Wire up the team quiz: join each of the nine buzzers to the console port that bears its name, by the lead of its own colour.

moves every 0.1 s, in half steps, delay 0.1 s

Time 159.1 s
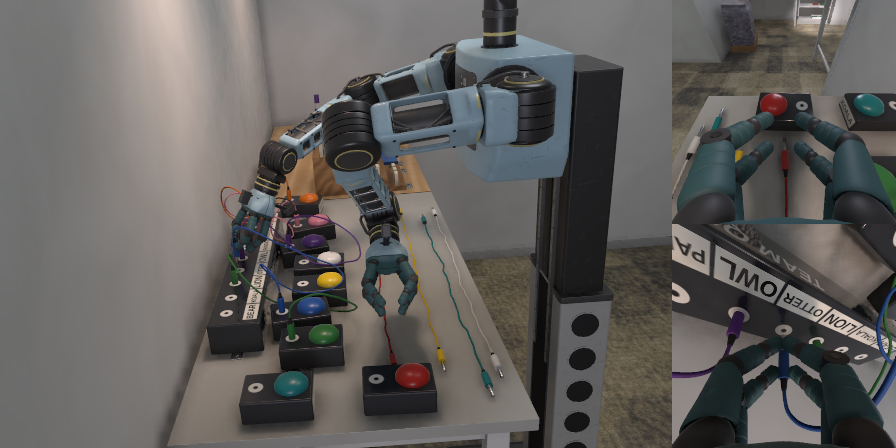C523 R437649576456585472552499414000t519493630i519505630m481512631r481487631e516581641 L518650497501553415400500499022t519519631i519481631m481481631r481519631e506567491

R502512498
R502512498
R502510500
R502510500
Rt500503498i500495497m500493497r500507497
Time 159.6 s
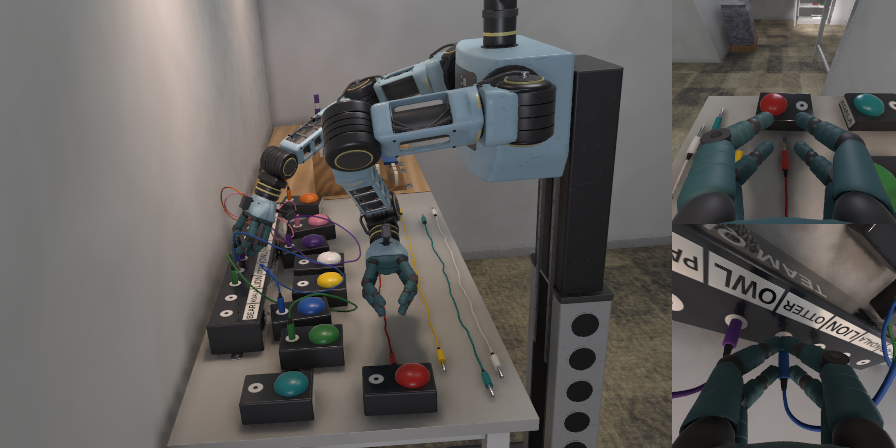C523 R437653576456585472552499414000t519493630i519505630m481512631r481487631e516582640 L518650497501553415400500499022t519519631i519481631m481481631r481519631e506567491

Rt500497500i500503500m500499499r500502499
R504500498t500491501i500511501m500504500r500496500
Rt500490501i500512501m500505500r500495500
Rt500493501
hold
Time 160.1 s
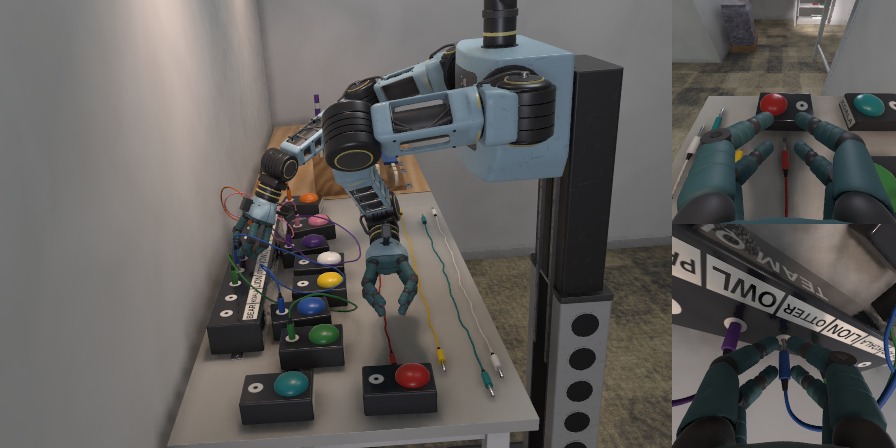C523 R437654576456585472552499414011t519485631i519513631m481515631r481485631e516583640 L518650497501553415400500499022t519519631i519481631m481481631r481519631e506567491

hold
hold
R500496498
R498490496
R498488496
R498486496
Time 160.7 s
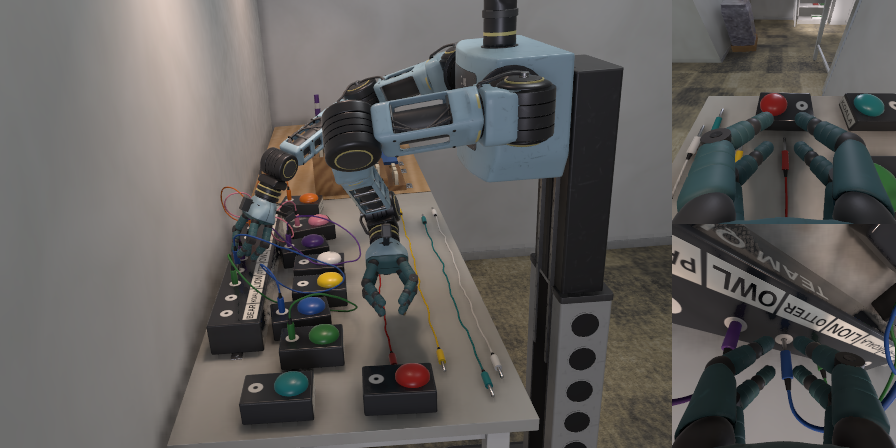C523 R437653576456585472552499414019t519483631i519517631m481518631r481482631e515582640 L518650497501553415400500499022t519519631i519481631m481481631r481519631e506567491

R498486496
R498484494
R498486494
R498490496
hold
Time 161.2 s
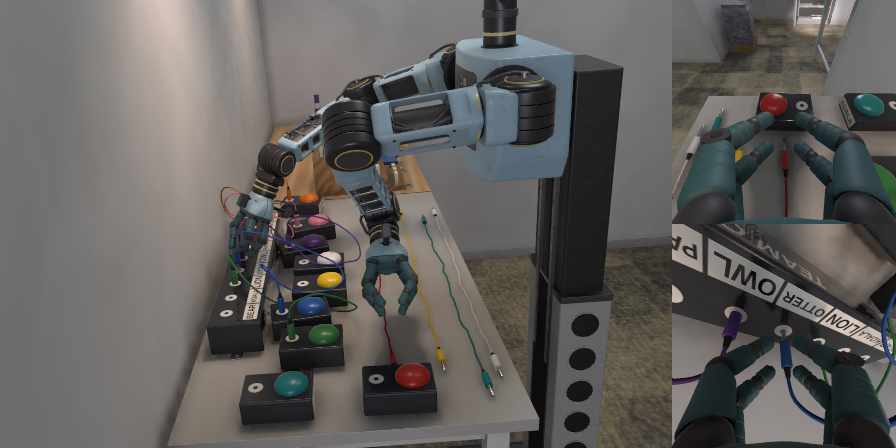C523 R436650575456585472552499414019t519483631i519517631m481518631r481482631e515581640 L518650497501553415400500499022t519519631i519481631m481481631r481519631e506567491

hold
hold
R506498496
R508498495t500503500i500497500m500496500r500504500
Rt500504499i500495499m500496499r500505499
R504498496t500503500i500497500m500497500r500503500
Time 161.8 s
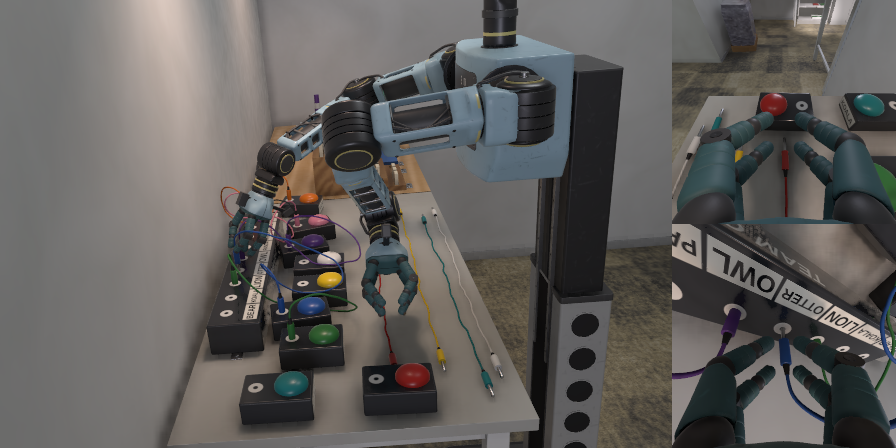C523 R436650575456585472552499414018t519483631i519517631m481517631r481483631e515581640 L518650497501553415400500499022t519519631i519481631m481481631r481519631e506567491

Rt500503499i500496499m500497499r500503499
Rt500504500i500496500m500497500r500503500
Rt500505500i500496500m500497500r500504500
R504500498i500496501m500497501r500503501
Rt500504501i500496501m500497501r500503501
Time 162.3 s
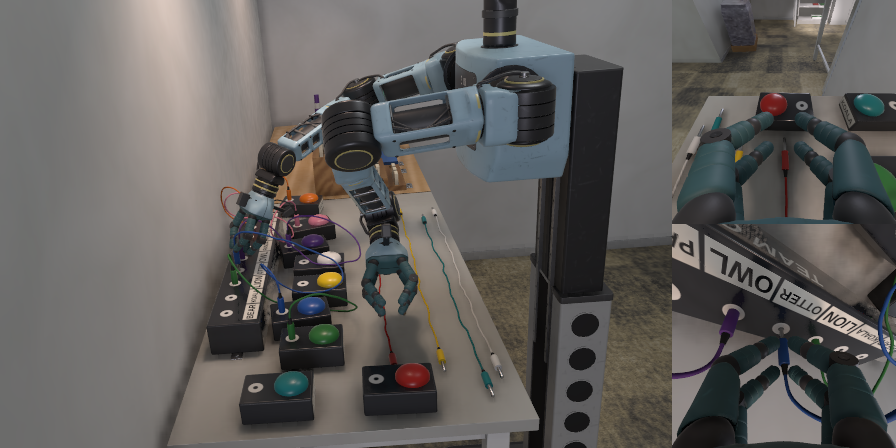C523 R436650574456585472552499414005t519489631i519511631m481512630r481488630e515581639 L518650497501553415400500499022t519519631i519481631m481481631r481519631e506567491

Rt500505500i500496500m500496500r500504500
Rt500505500i500495500m500501500r500499500
Rt500506500i500494500m500501500r500499500
R502502500t500506500
R502504502t500503498i500496498m500498499r500502499
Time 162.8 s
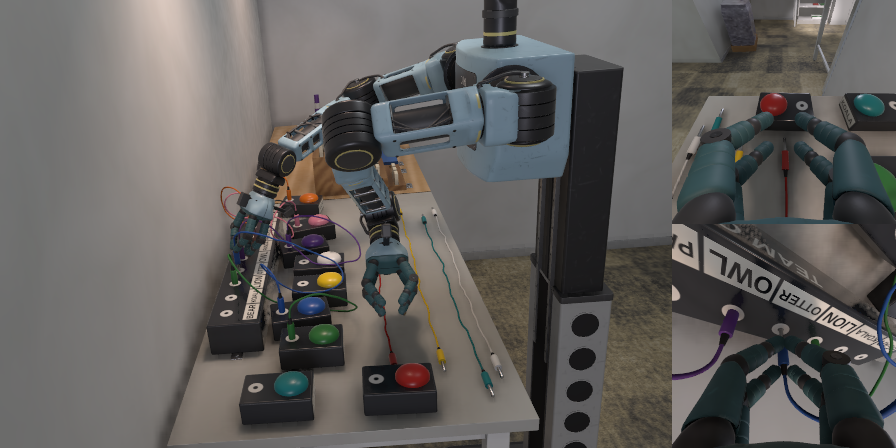C523 R436650574456585472552499414000t519494632i519507632m481511631r481489631e515581640 L518650497501553415400500499022t519519631i519481631m481481631r481519631e506567491

R502510504t500507496i500490495m500492497r500509497
R504516506t500509495i500485493m500487495r500513495
R504520504m500488496
R502522502t500509496
R500522500
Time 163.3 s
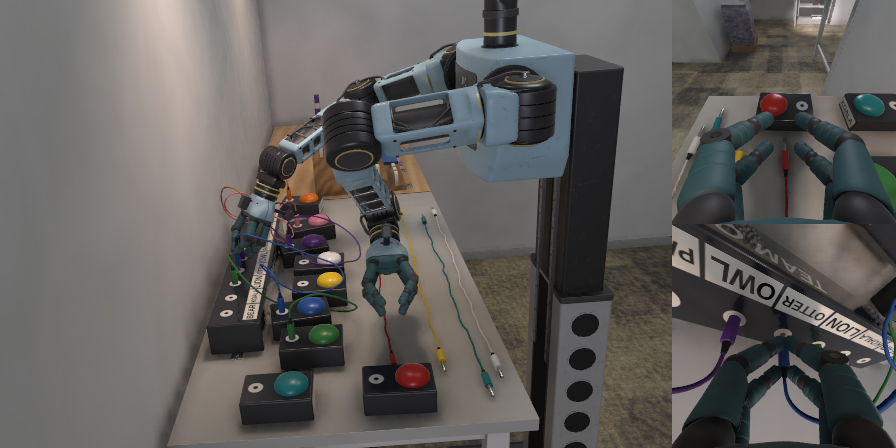C523 R436652575456585472552499414000t519496632i519507632m481510631r481491631e515582640 L518650497501553415400500499022t519519631i519481631m481481631r481519631e506567491

R502526500
R502530502
R500530502
hold
R502518500
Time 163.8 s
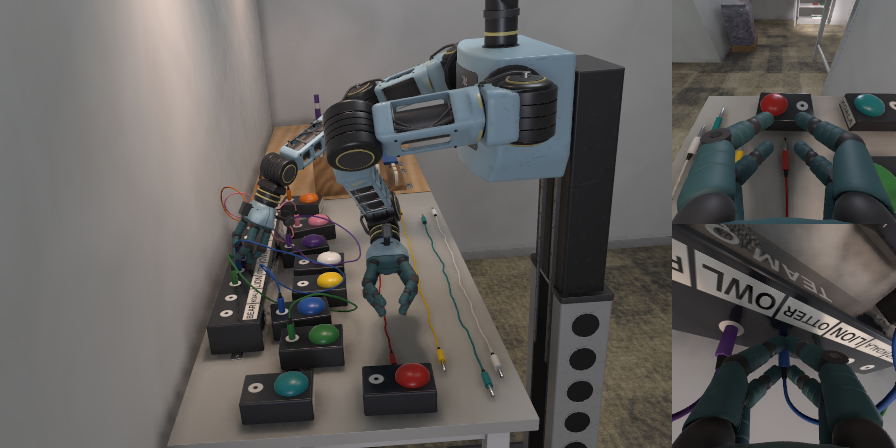C523 R436656575455585471552499414000t519496632i519507632m481509631r481491631e515584638 L518650497501553415400500499022t519519631i519481631m481481631r481519631e506567491

R502518500502500498500
hold
hold
R502508500r500511496
R506494502t500505497i500491495m500492497r500508497
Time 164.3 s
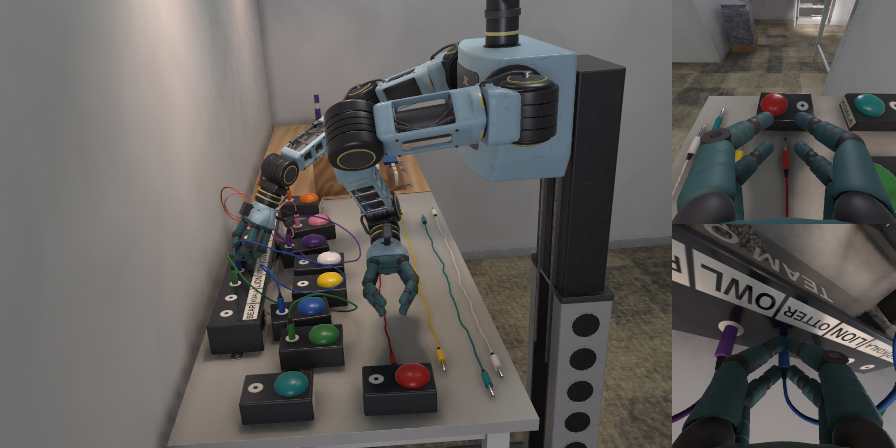C523 R436656575454584471552499415000t519496632i519507632m481509631r481491631e515585638 L518650497501553415400500499022t519519631i519481631m481481631r481519631e506567491

R515476509t500493499i500504498m500503499r500497499
R527452518t500486500i500511499m500509500r500491500 L502500500
R546426531t500487500i500512499m500509500r500490500 L506504500
R561412544502500498500i500509500m500509501e533452569 L508508501
R566418555510494495500m500505500r500497500 L504512500
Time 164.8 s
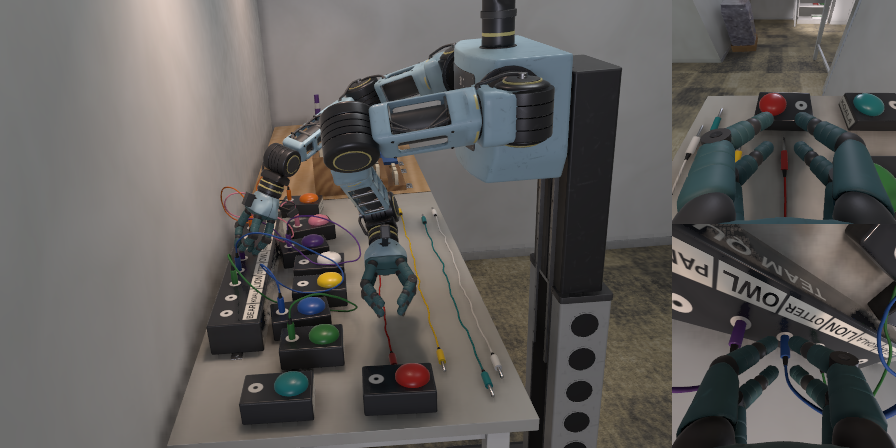C523 R440649578455585472552499414014t519484631i519515631m481516631r481484631e518581645 L518650497501553415400500499022t519519631i519481631m481481631r481519631e506567491

R562432561519488489500m500501500 L502512498
R556450562527484484500 L500514498
R552460564531482480500 L500512498
R550468566533480480500 L500512498
R549472568535480480500 L502510498
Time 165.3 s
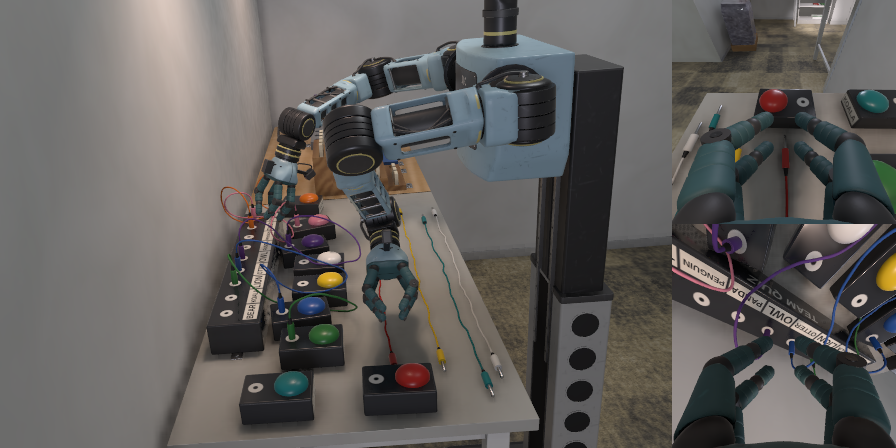C523 R453635592464591482559507419021t519481631i519519631m481519631r481481631e525571657 L518653497501553415400500499022t519519631i519481631m481481631r481519631e506570492

R551478570535480480500 L504510498
R553482572536480478500 L502510498
R555486576538480479500 L502510498
R555488580538480479500 L502510498
R556490584537480481500e521480518 L502508498
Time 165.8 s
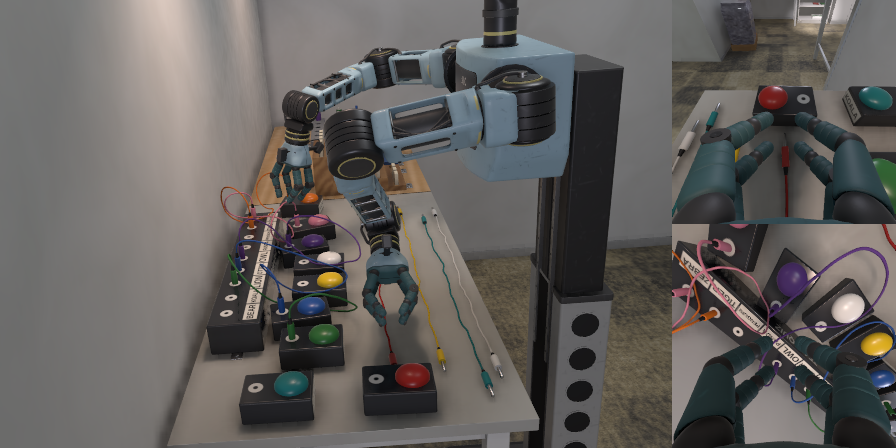C523 R465630609480598503572517433021t519481631i519519631m481519631r481481631e530566661 L518655497501553415400500499022t519519631i519481631m481481631r481519631e506571492

R558492586535480480500 L502508498
R562496589535480480500 L502508498
R564500591538480479500 L502510498
R563504595538480479500 L502510498
R563506595538480479500 L502510498
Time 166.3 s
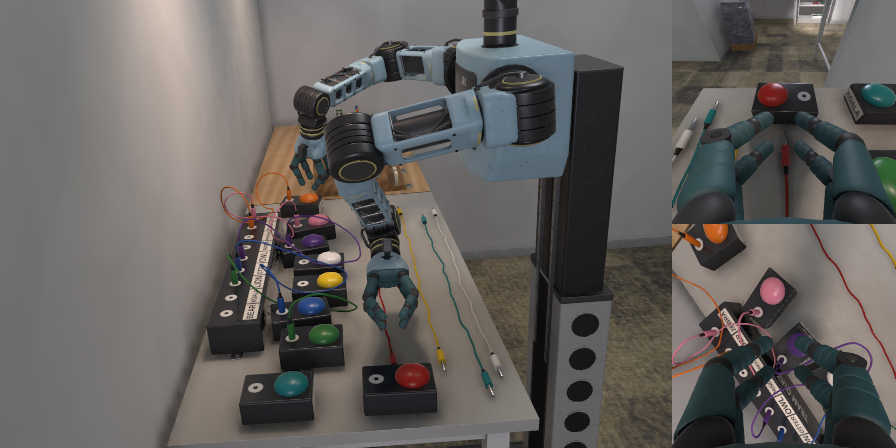C523 R478629629492596527585521451021t519481631i519519631m481519631r481481631e537563667 L518657497501553415400500499022t519519631i519481631m481481631r481519631e506573493

R565512595535480480500 L502510498
R565514595535482480500 L502510498
R565520597537482481500 L502510498
R565526597537480481500 L502508498
R565534595537480481500 L502510498
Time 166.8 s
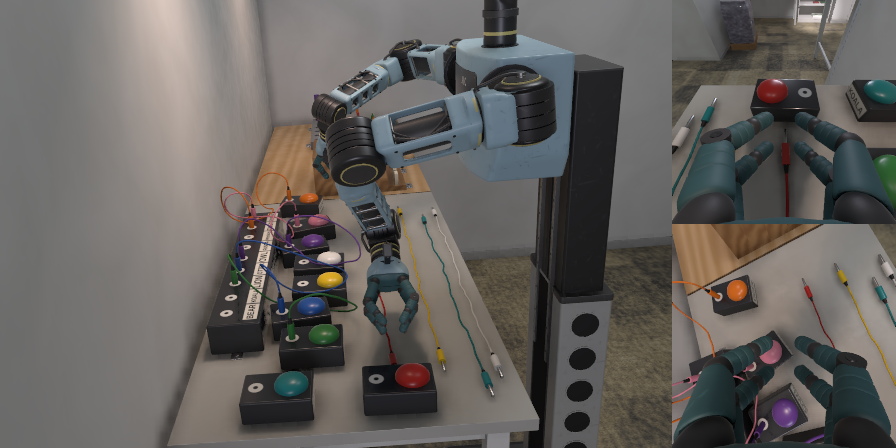C523 R493632652500586552594518470021t519481631i519519631m481519631r481481631e548564672 L518660497501553415400500499022t519519631i519481631m481481631r481519631e507575493

R564540593537480481500 L502510498
R564550591537480481500 L502510498
R560562586535480480500 L502510498
R557576578533480480500 L500512498
R549588568531482482500 L500512498
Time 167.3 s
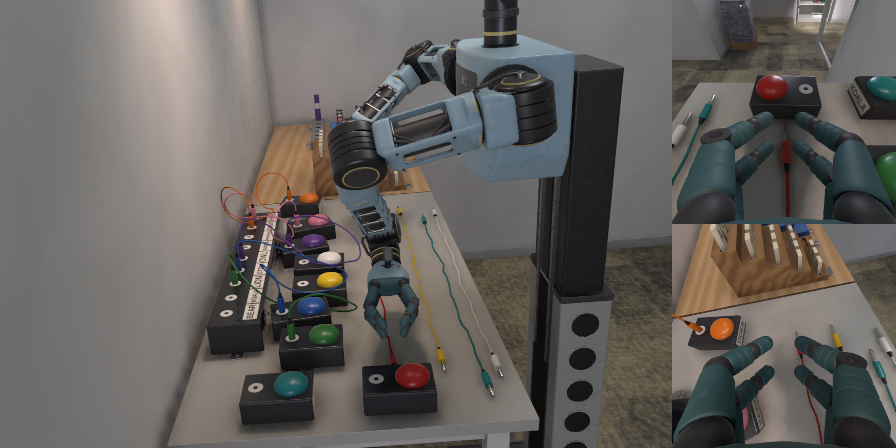C523 R507642674501568574599509490022t519481631i519519631m481519631r481481631e558567675 L518662497501553415400500499022t519519631i519481631m481481631r481519631e507577494

R537592551527486488500 L502510498
R524588534519490491500 L502508498
R513570515 L502506498
R508548505504496498500 L502504498
R506524500
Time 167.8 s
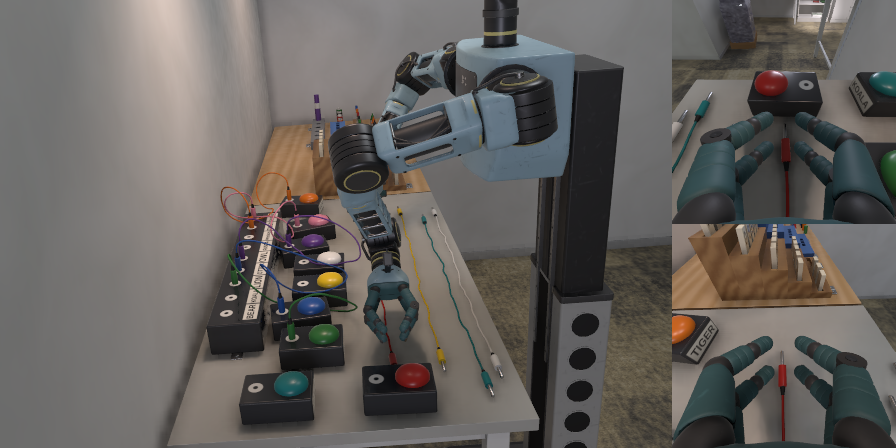C523 R514662685500553585600500500022t519481631i519519631m481519631r481481631e551574672 L518664497501553415400500499022t519519631i519481631m481481631r481519631e508578494

hold
hold
hold
hold
R496526498 L498526498500496500500
